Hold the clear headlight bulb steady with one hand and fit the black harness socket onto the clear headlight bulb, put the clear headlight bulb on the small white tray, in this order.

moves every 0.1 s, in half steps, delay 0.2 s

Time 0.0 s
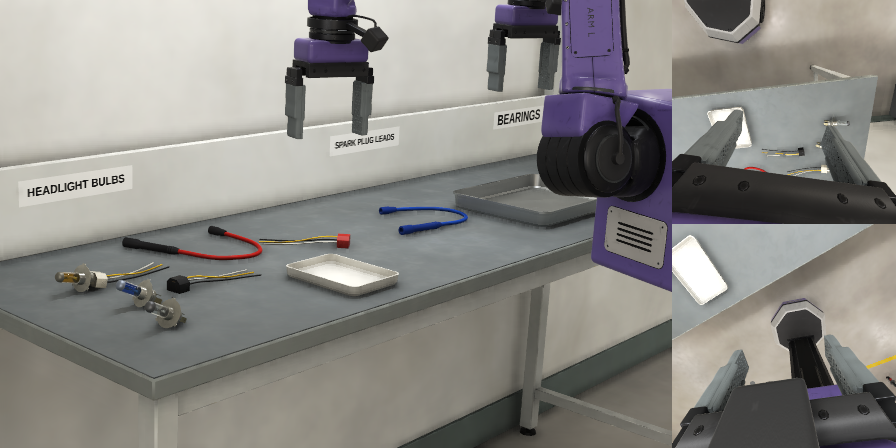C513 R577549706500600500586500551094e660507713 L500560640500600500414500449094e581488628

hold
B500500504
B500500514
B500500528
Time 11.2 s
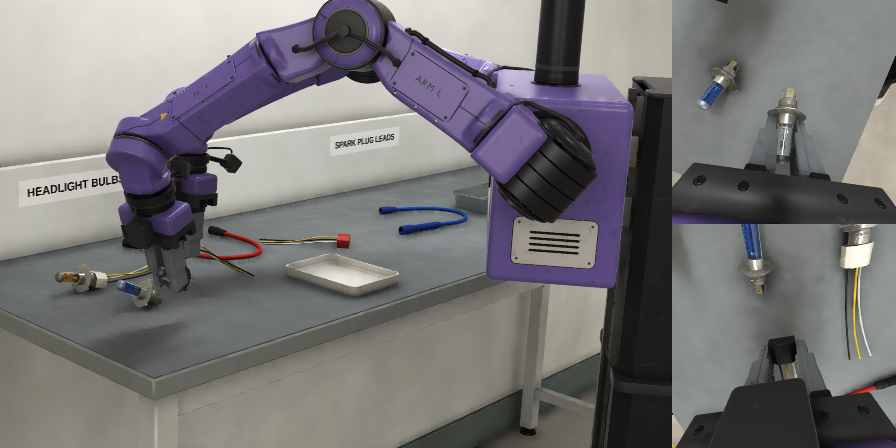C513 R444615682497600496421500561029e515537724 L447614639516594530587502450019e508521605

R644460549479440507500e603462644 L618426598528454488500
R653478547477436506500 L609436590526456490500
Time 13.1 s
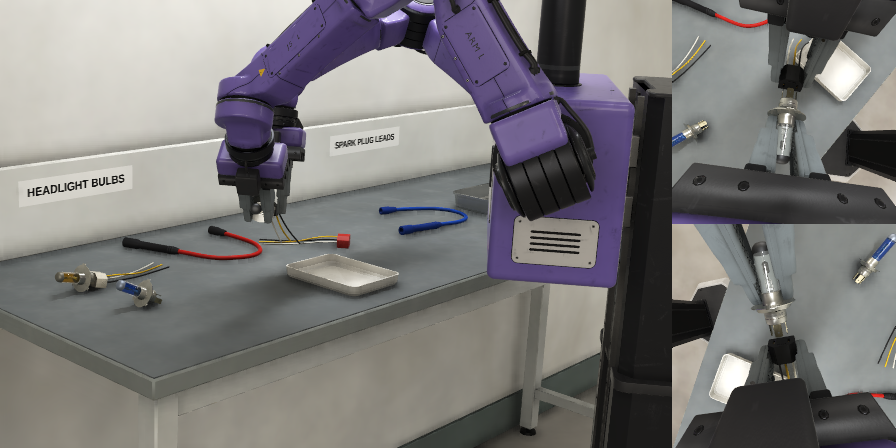C513 R478598678497597475401500513029e536525751 L475595661507584554599500486019e531498602

R499494484
R499496482 L501500504
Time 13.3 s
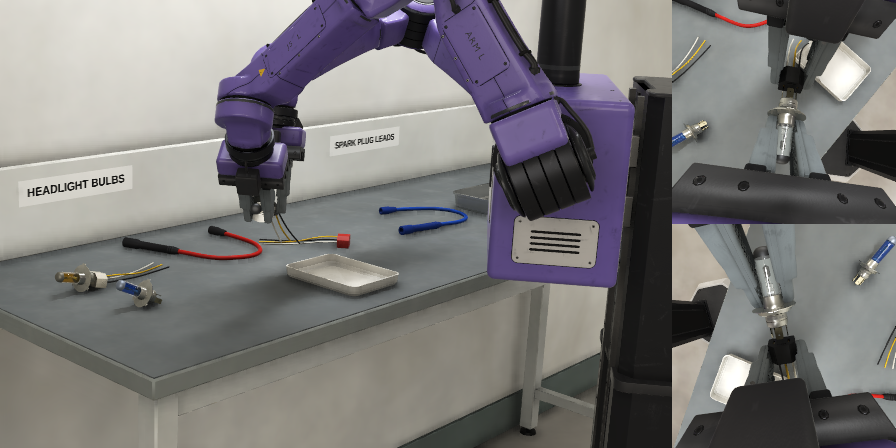C513 R477598677497597475401500513029e536525750 L475596661507584554599500486019e531498602

R499496482
R499496480 L501500504
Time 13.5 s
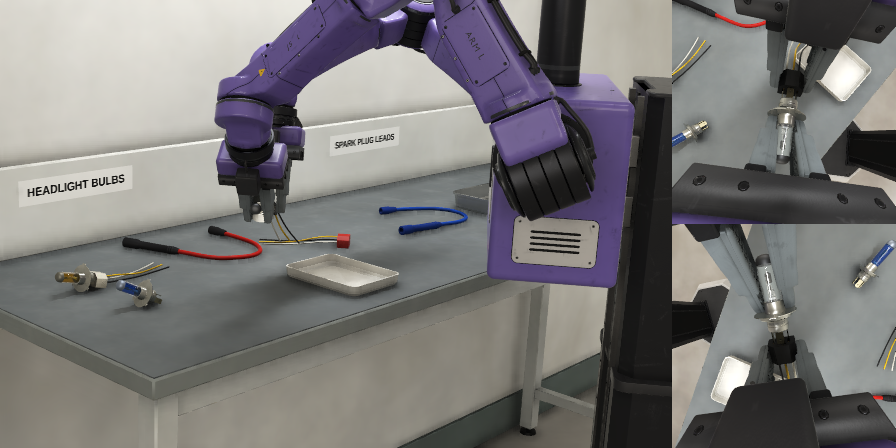C513 R477597676497597475401500513029e535525749 L475596661507584554599500486019e530498602

hold
R500496486
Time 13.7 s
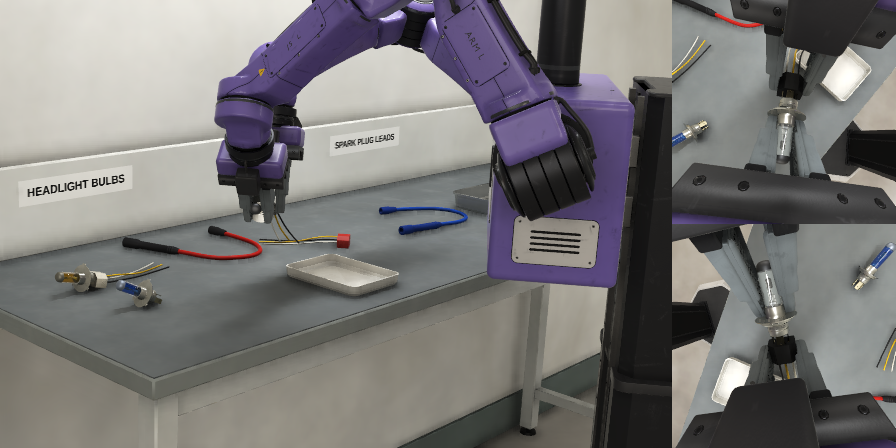C513 R477597675497597476401500513029e535524748 L475596661507584554599500486019e531498602

hold
hold
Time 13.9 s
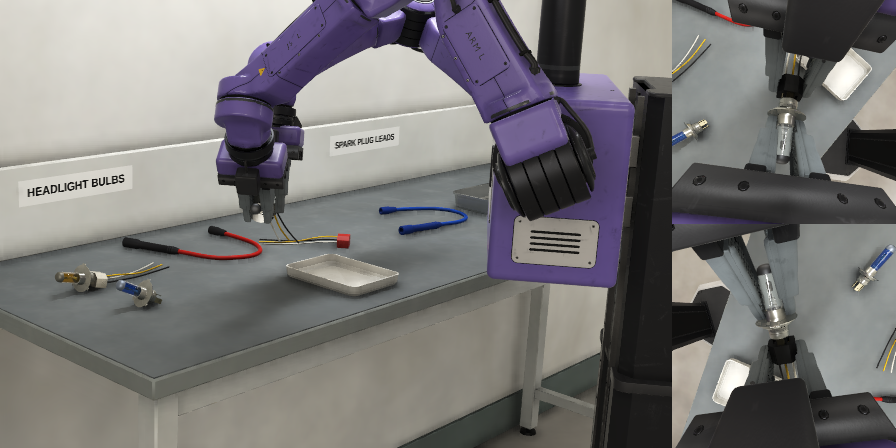C513 R477597674497597476401500513029e534524747 L475595661507584553599500486019e531498602

R501498496 L501500506
R502500500496498499515 L501500504
R502500502496498499511
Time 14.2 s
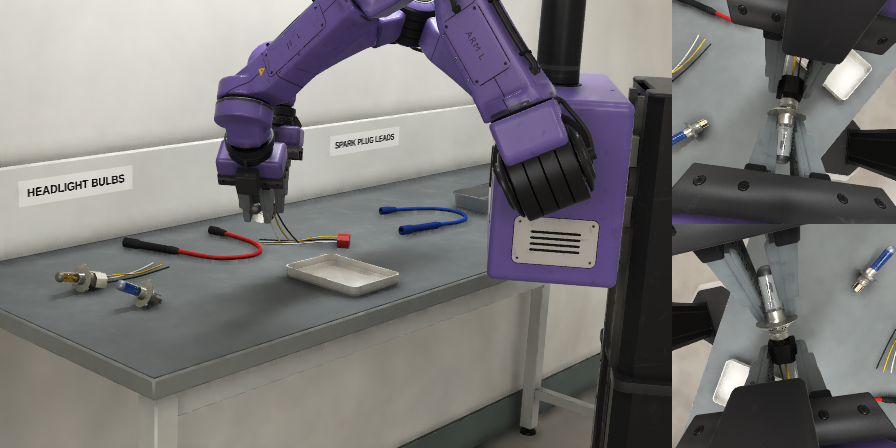C513 R477597674497597476401500514029e534524747 L475595661507584553599500486019e531498602

R501502506498500500500
R502504514 L500500498
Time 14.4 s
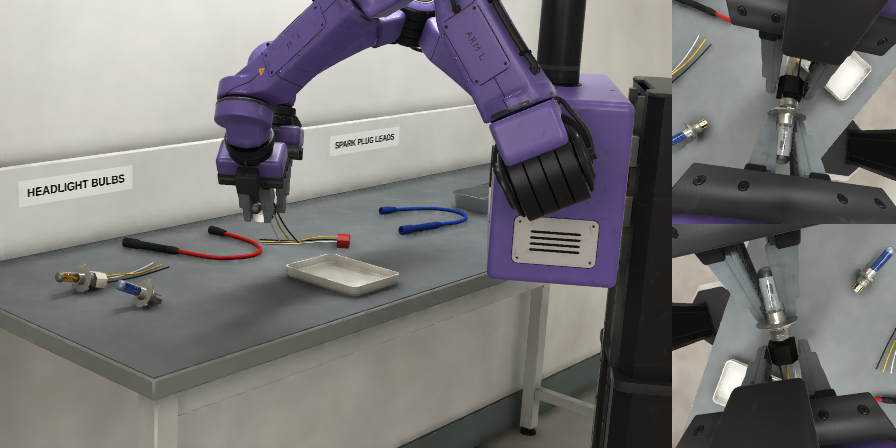C513 R477597674497597476401500513044e534524747 L475595661507584554599500486019e531498602

R504506523
R505506533498500502500
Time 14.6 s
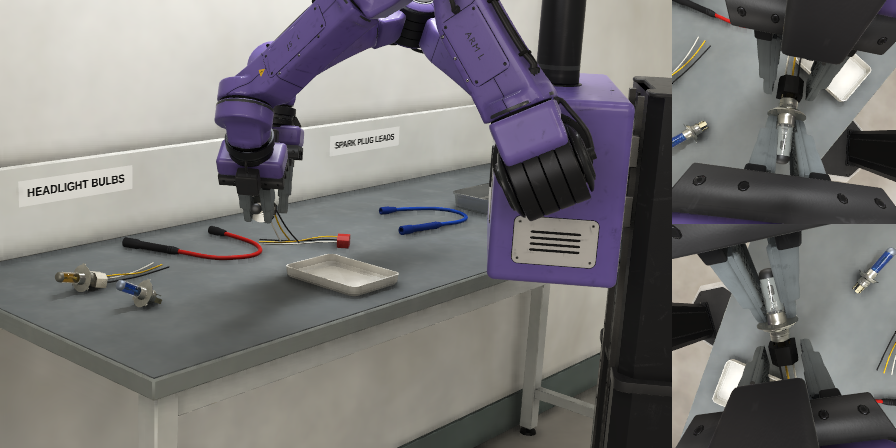C513 R477597674497597475401500513040e534525748 L475596661507584554599500486019e530498602

R505508535
R502506527
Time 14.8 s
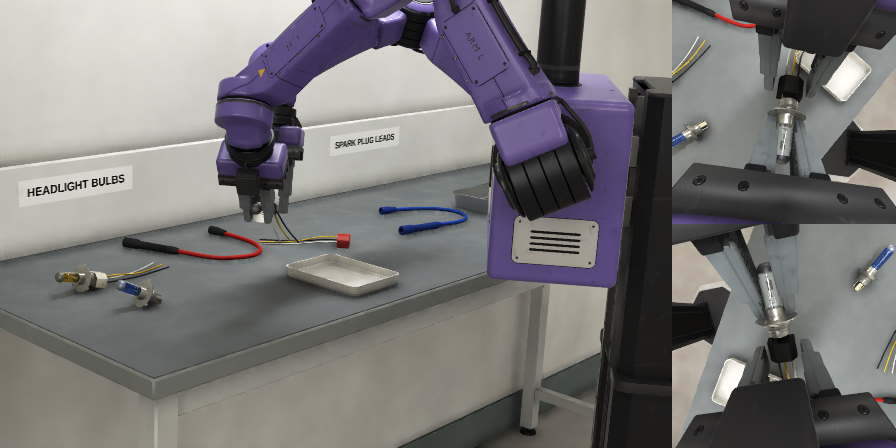C513 R477597676497597475401500513040e535525749 L475596661507584554599500486019e530498602

R502504514
hold
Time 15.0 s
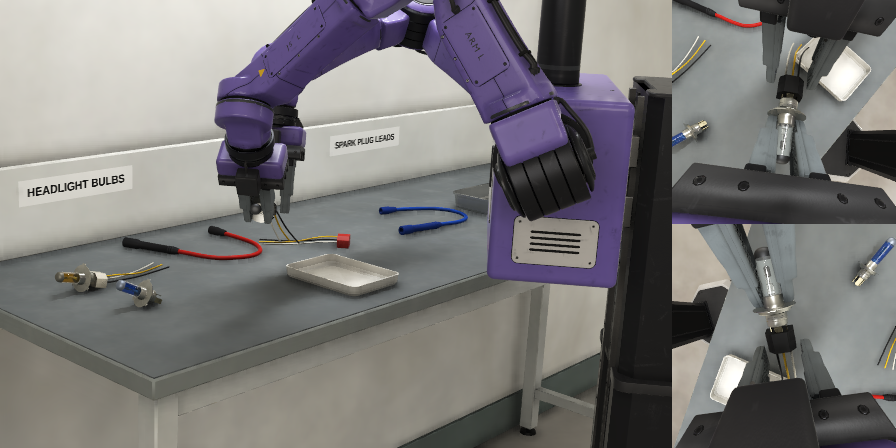C513 R478598678496596474401500513040e537526751 L475596661507584554599500486019e530498602

hold
hold
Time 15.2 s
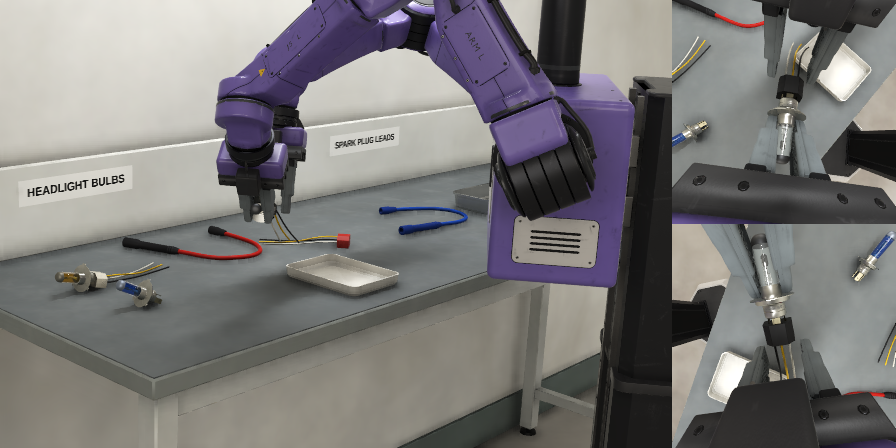C513 R478598680496596474401500513040e538526752 L475596661507584554599500486019e530498602

R500500502500500500481
hold
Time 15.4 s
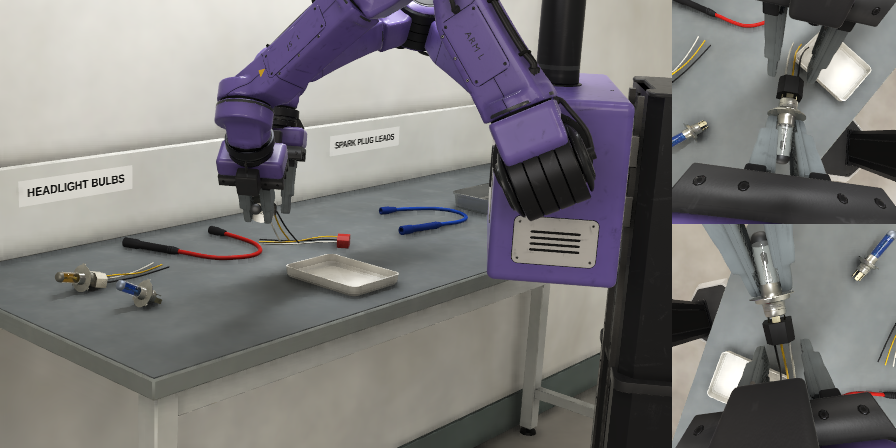C513 R478598680496596474401500513040e538526752 L475596661507584554599500486019e530498602

hold
hold
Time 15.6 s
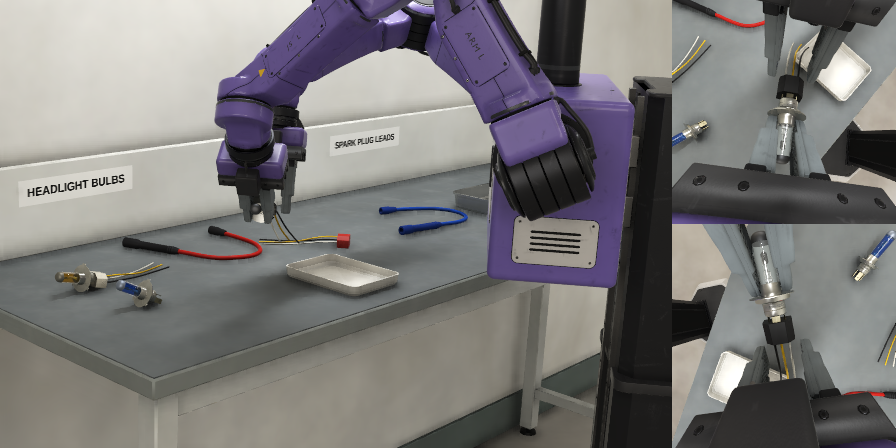C513 R478598680496596474401500513035e538526752 L475596661507584554599500486019e530498602

R501498496
R500496490
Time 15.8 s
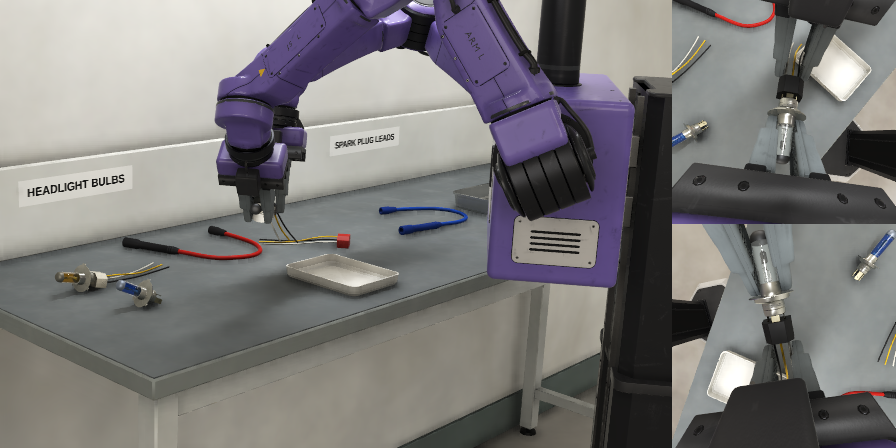C513 R478599681496596474401500513021e538526753 L475596661507584554599500486019e530498602

R499496484 L502500502
R499496482 L501500506
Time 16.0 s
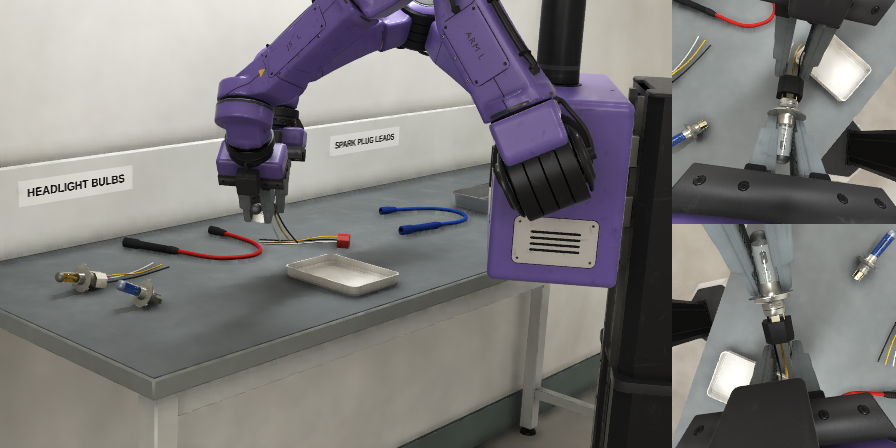C513 R478598680496596474401500513021e538526753 L475596661507584554599500486019e530498602

R499496480 L501502508
R498494477 L502502512
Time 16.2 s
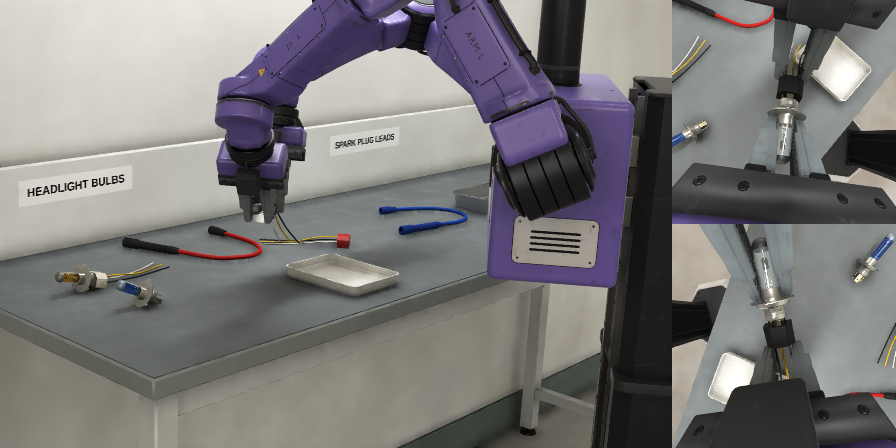C513 R478598679496596474401500513021e537526752 L475596661507584554599500486019e530498602

R498492473498500500500 L503502517e493504495
R498492471 L504504523e489506492
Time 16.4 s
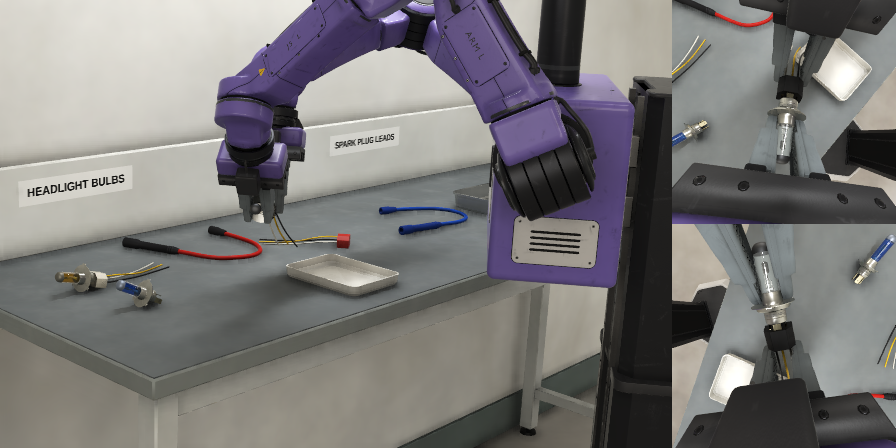C513 R477598678496597474401500513021e537526751 L475596661507584554599500486019e531498602

R498492471 Le487506492
R498492473 L506506525504500499500
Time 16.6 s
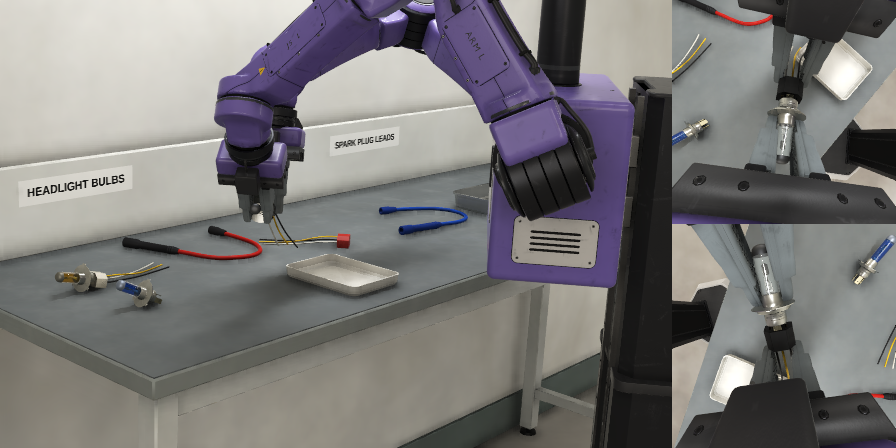C513 R477598678497597475401500514021e536525750 L475595661507585553599500487019e531498602

hold
hold
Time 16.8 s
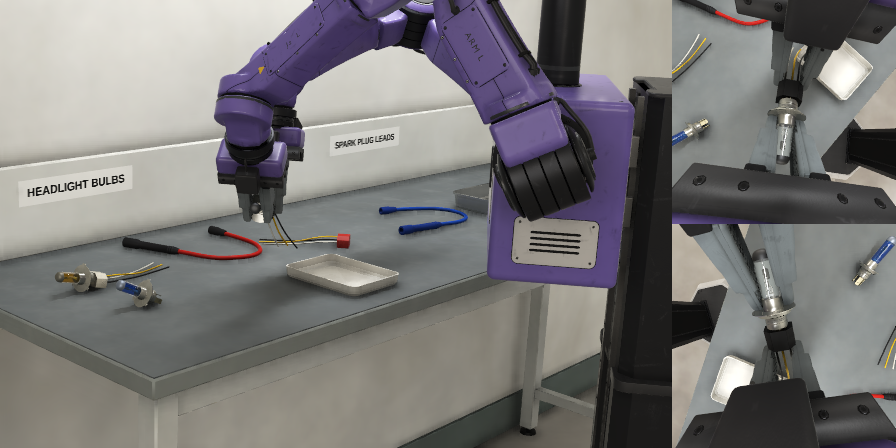C513 R477598677497597476401500514021e535525749 L475595661507585553599500487019e530498601

R501492480
hold
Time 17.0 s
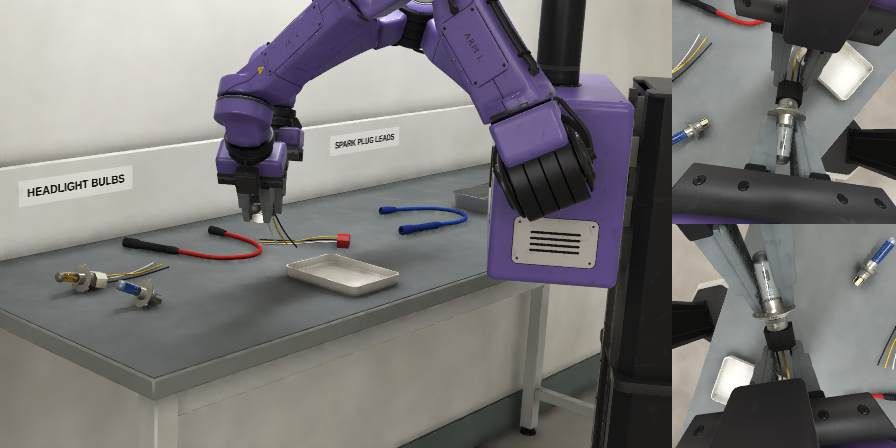C513 R477598677497597476401500514021e535525749 L475595661507585553599500487019e530498600

hold
R501494484496498501500 L503504519
R500496490 L502504512502500498500
R499498494498500500500 L501502506
R500502498498500500517 L500502502500498500500
R500502500 L500502500
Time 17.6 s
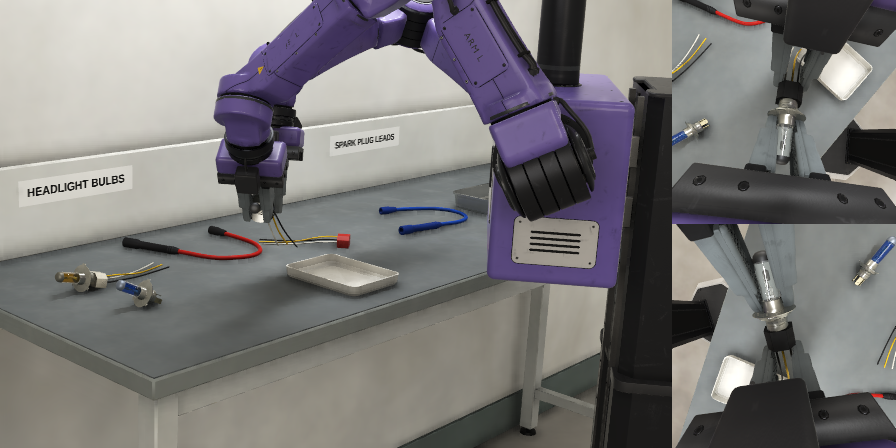C513 R477598677497597477401500514021e535524749 L475595661507585553599500487019e530498600

hold
R499498492
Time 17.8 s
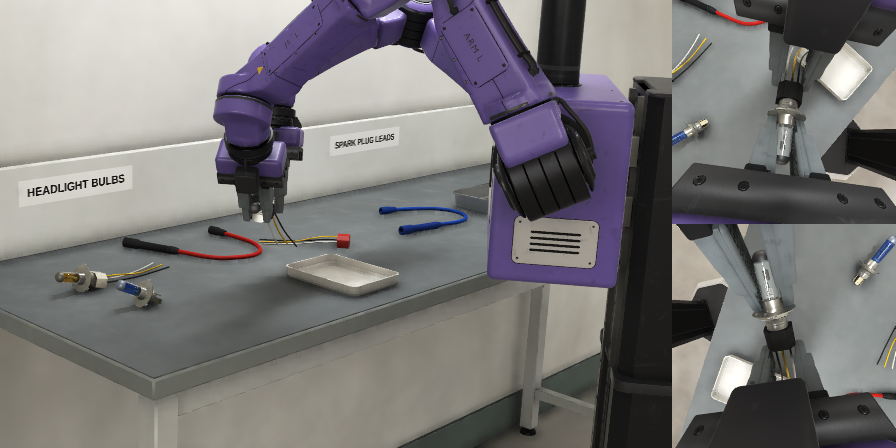C513 R477598676497597476401501514039e535524748 L475595661507584553599500487019e530498600

R498494475500500500500
R498492473
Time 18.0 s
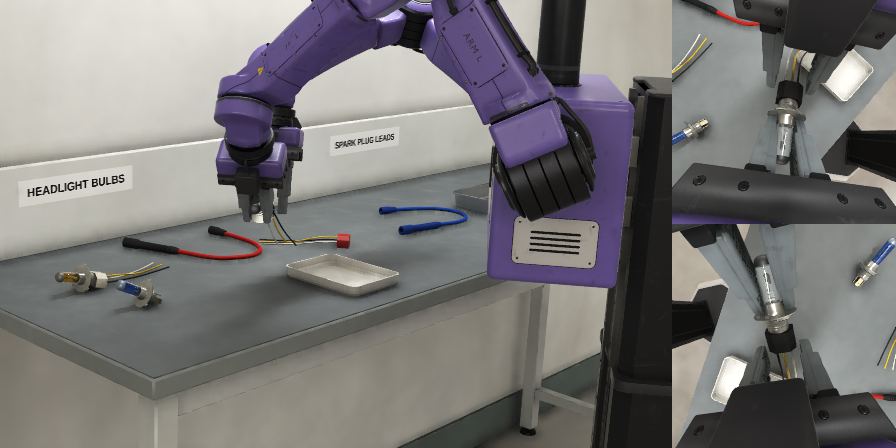C513 R477598676497597476401501514038e535525749 L475596661507585553599500488019e530498600

hold
R499498492
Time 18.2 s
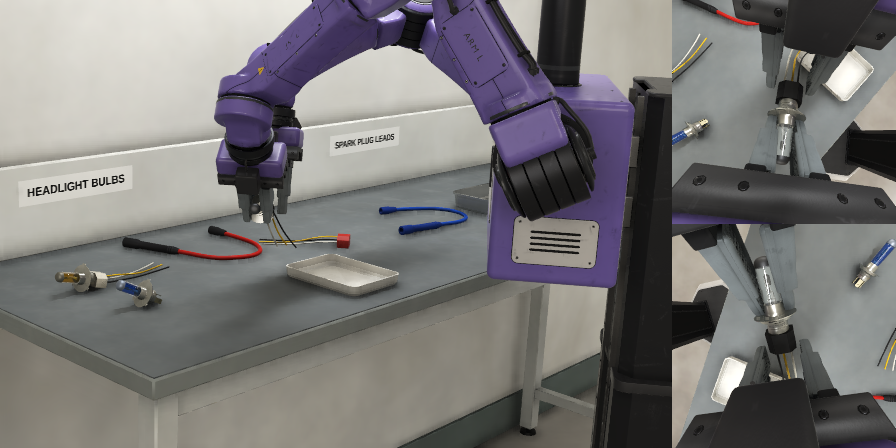C513 R477598675497597476401501514038e534525748 L475596661506585553599500488019e530498600

hold
R500500500
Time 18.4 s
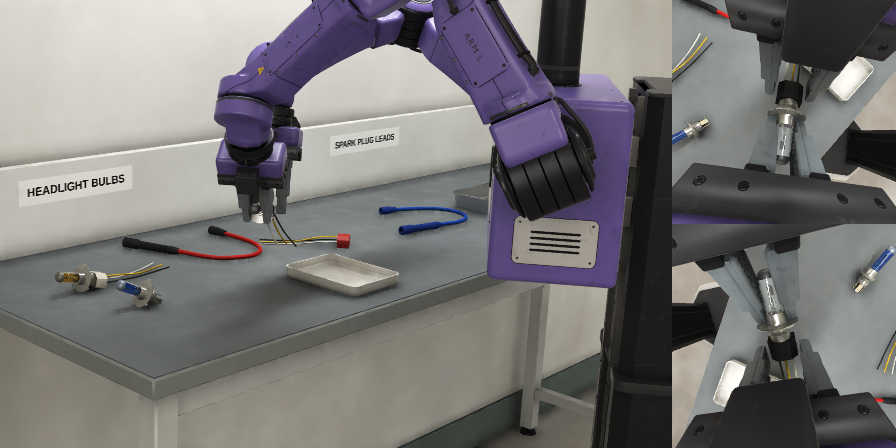C513 R477597673497597476401501514038e533524747 L475596661506585553599500488019e530498600

R500500500500500500462
hold
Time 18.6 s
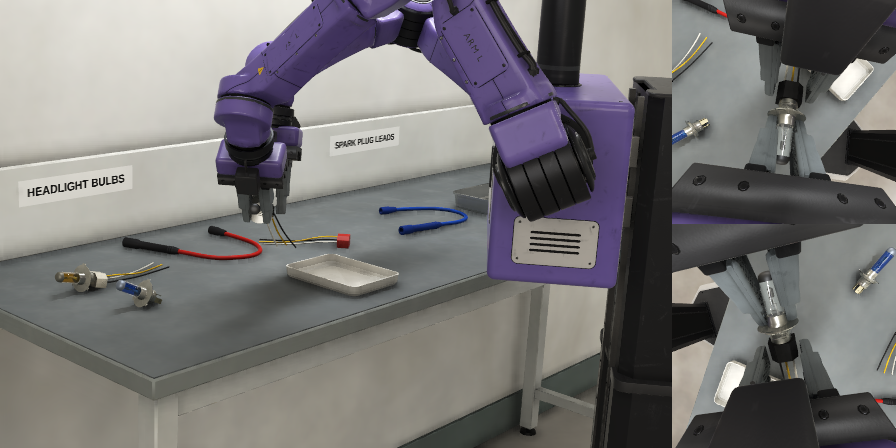C513 R477597673497597476401501514038e533524746 L475596661506585553599500488019e530498600

hold
L500498500
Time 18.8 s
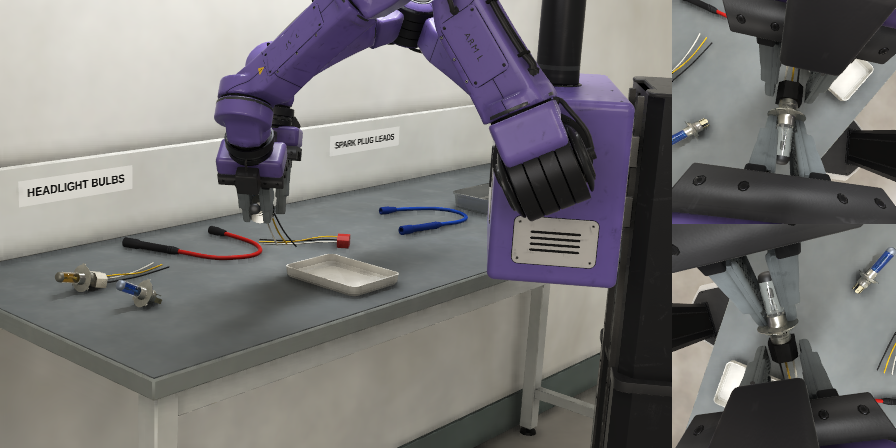C513 R476597673497597476401501514029e533524746 L475596661507585553599500487019e530498600

hold
R501500504
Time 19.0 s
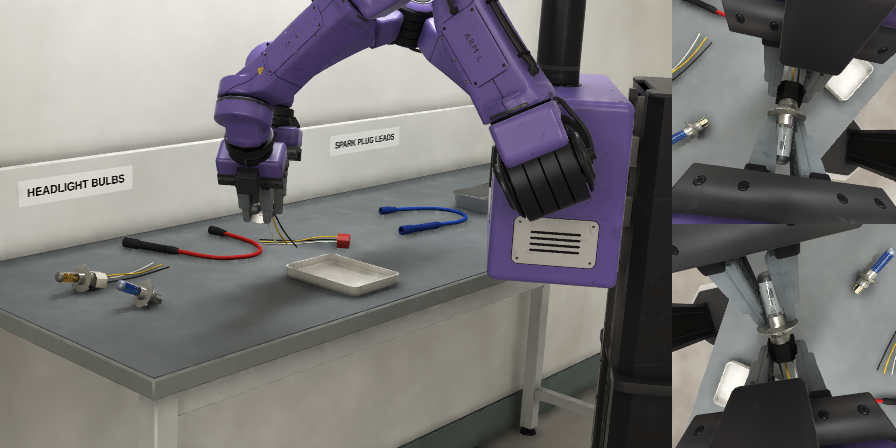C513 R476597673497597476401501514029e533524746 L475596661507585553599500487019e530498600

R501502508
R500502510
R501502508
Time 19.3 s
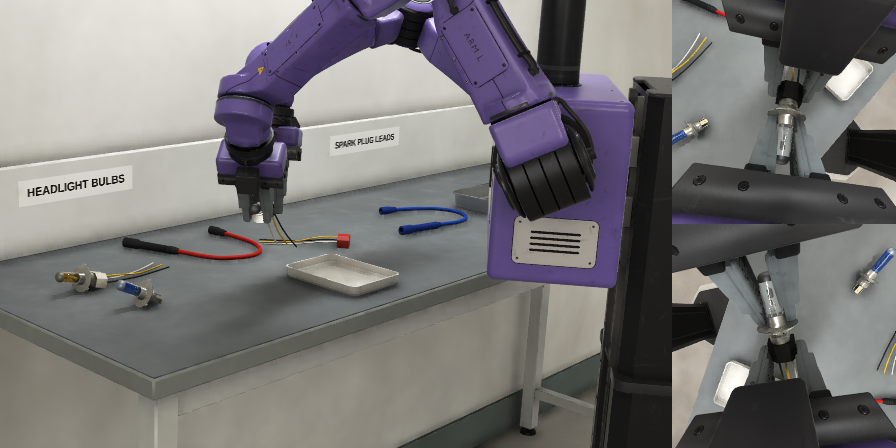C513 R476597673497597476401501514029e533524746 L475596661507585553599500487019e530498600

hold
hold
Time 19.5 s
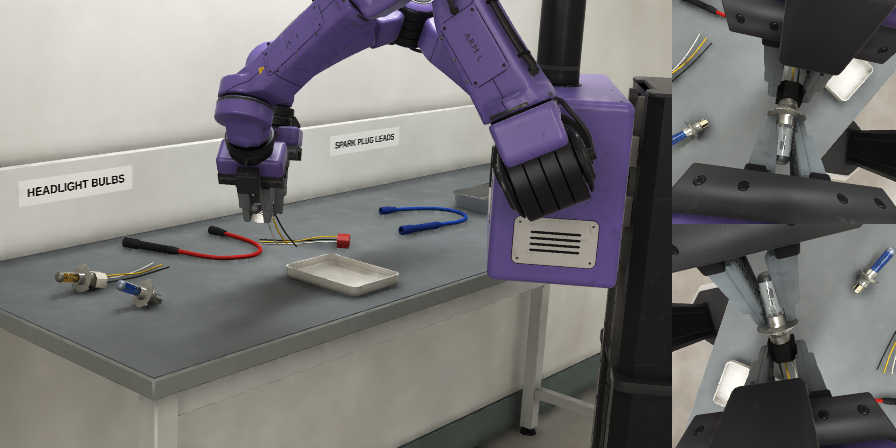C513 R477597674497597476401501514029e533524747 L475596661506585553599500488019e530498601

hold
R501502504500500500519
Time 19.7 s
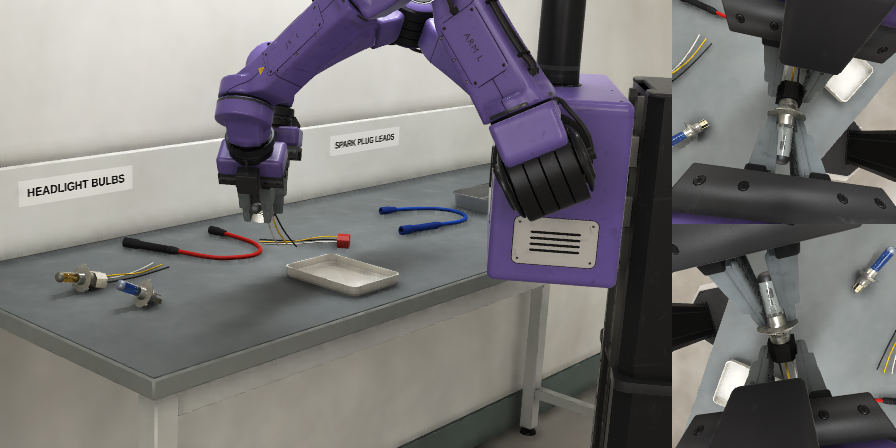C513 R477597674497597476401501514029e534524747 L475596662507585553599500488019e530498601

hold
hold
hold
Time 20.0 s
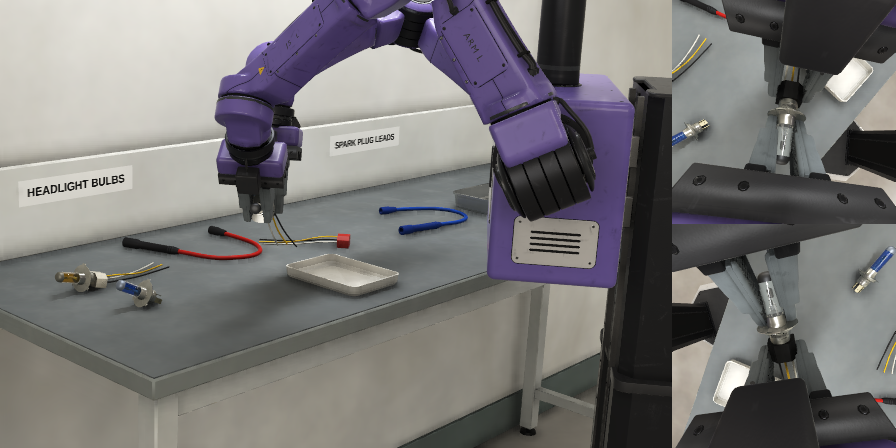C513 R477597674497597476401501514038e534524747 L475596661506585553599500488019e530498601

R501494504
R502488512
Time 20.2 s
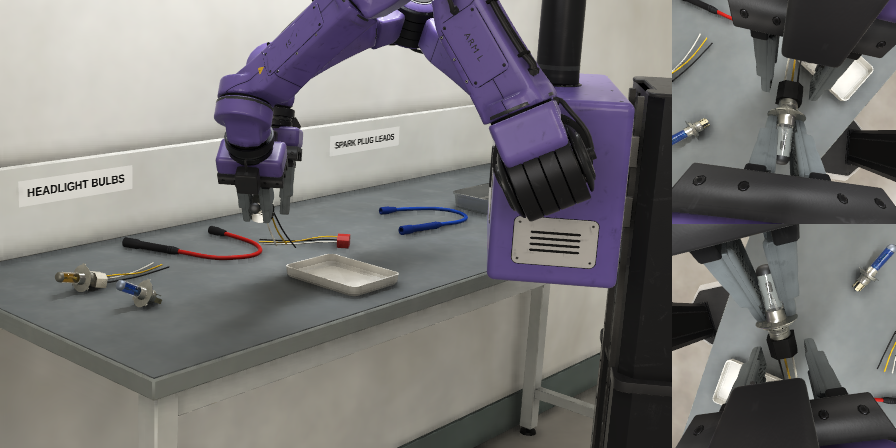C513 R477597674497597476401501514048e534525747 L475595661506585553599500488019e530498600

R504474529 L505502507
R506458552 L516506517502498500500
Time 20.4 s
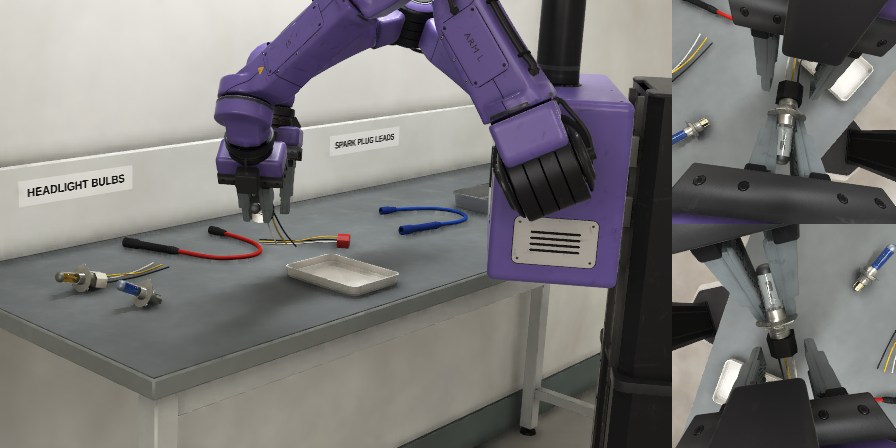C513 R477597675497597476401501514048e534524747 L475595661506585553599500488019e530498600

R508448578 L534514538504494499500
R514444605 L555522561508490499500
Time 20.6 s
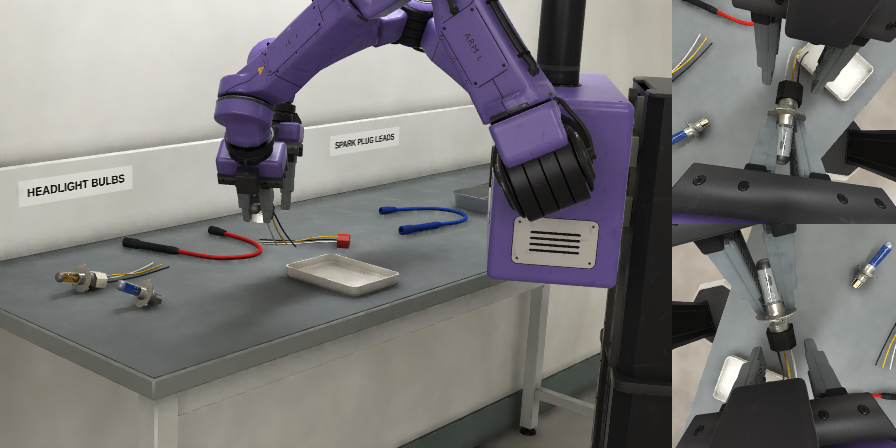C513 R477595677497597476401501514048e535524749 L475596661506585553599500488019e530498600

R517446624 L577530587510486500500e503500505
R517450636 L595536606512482500500e497504508
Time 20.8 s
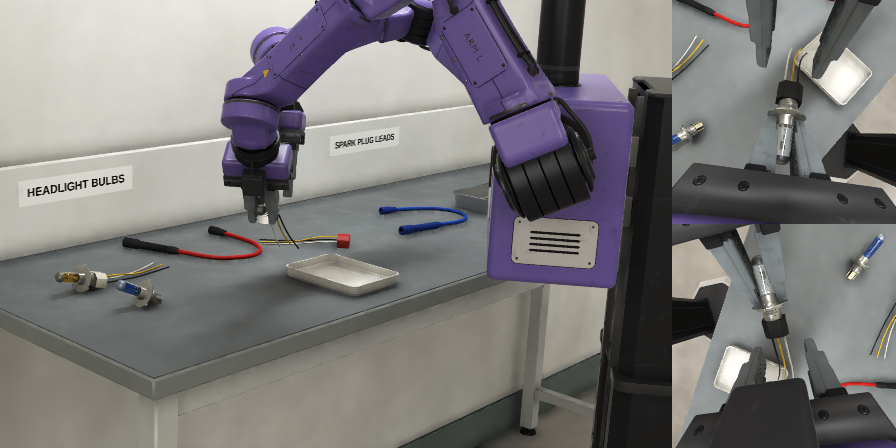C513 R478591683497597476401500514048e539523752 L478597664506584554599500489019e530498601

R517456636 L605540618514480500500
R514462626 L608544621514478500500
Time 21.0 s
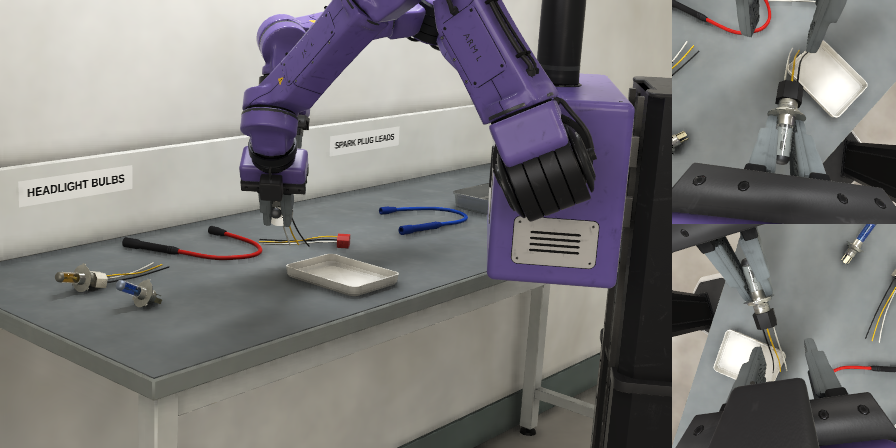C513 R479587693497597475401500514048e545524757 L484599671504582556600500493019e531498602

R512470603 L603554614514480498500
R510478577 L593566600512482498500
